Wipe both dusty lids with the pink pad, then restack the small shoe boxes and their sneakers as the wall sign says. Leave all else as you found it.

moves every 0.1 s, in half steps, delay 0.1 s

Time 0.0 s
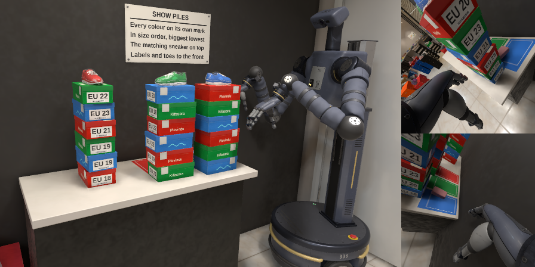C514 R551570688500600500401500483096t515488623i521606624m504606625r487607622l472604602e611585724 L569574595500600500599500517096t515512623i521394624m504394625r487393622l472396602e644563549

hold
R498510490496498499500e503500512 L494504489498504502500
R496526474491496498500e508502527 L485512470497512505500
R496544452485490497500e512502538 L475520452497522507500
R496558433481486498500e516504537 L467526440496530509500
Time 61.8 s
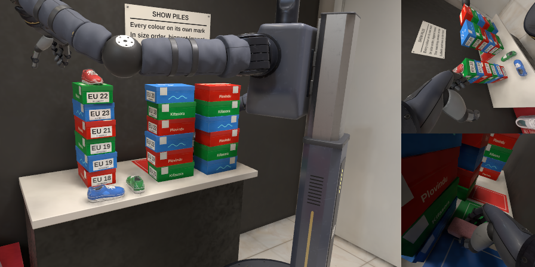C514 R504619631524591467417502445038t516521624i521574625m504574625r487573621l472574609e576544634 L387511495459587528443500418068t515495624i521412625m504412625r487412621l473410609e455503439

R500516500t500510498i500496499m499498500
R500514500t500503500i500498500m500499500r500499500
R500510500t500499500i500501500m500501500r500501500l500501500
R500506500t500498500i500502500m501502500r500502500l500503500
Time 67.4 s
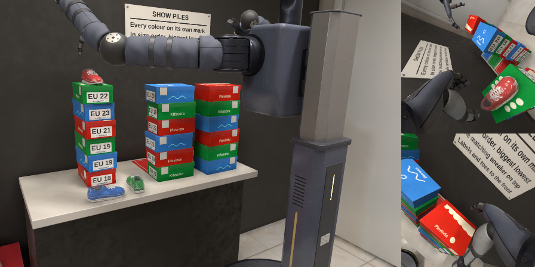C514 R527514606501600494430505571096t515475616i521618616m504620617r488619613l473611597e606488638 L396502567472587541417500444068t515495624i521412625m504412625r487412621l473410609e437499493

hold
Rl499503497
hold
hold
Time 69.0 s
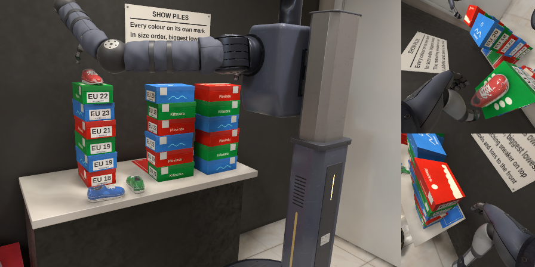C514 R565532632504600505408502539096t515475616i521618616m504620617r488619613l473612597e663503621 L394510565469587539422500437068t515495624i521412625m504412625r487412621l473410609e437504487

R533538521512500499500
R517520511508500498500
R505506503
hold
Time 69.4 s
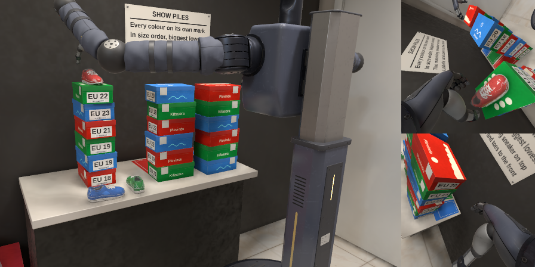C514 R569537635505599512408500539096t515475616i521618616m504620617r488619613l473612597e669502616 L394510565469587539422500437068t515495624i521412625m504412625r487412621l473410609e437504487

hold
L500526502500498500500
L500552502500496500500
L500554500
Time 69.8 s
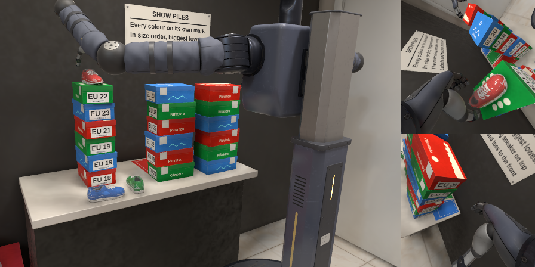C514 R570537635505599511408500539096t515475616i521618616m504620617r488619613l473612597e669502616 L394516566468587538423500436068t515495624i521412625m504412625r487412621l473410609e438507485

L500544500t500496500i500504500m500504500r500504500l500503500
Rl499503497 L500532500i500502500m500501500l500503500
L502520500t500491500i500504500m500502500l500502500
L502510500t500498500i500501500
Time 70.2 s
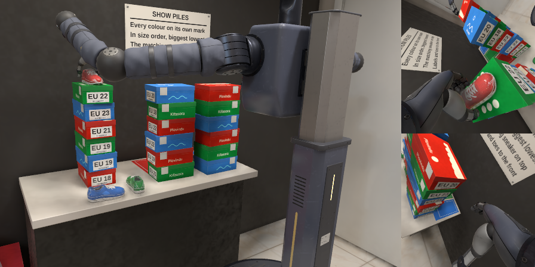C514 R569537635505599511408500539096t515475616i521618616m504620617r488619613l473612597e669502616 L394523566468587538424500436061t515490625i521415625m504414625r487415621l474417611e438510482

Lt500494500i500504500m500503500
Lt499502500i500501500m500502500
Lt499497500i500504500m500504500r500504500l499496498
Lt500496500i500505500m500505500r500505500l499497498
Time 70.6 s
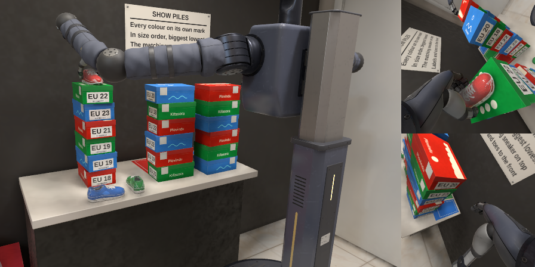C514 R569537635505599511408500539096t515475616i521618616m504620617r488619613l473612596e669502616 L394524565468587538424500436056t515488625i521418625m504416625r487416621l474417611e438510482

Lt500496500m500505500r500505500l499497498
Lt500496500i500505500m500505500r500505500l499497498
Lt500496500i500505500m500505500r500505500l499497498
Li500505500m500505500r500505500l499497498
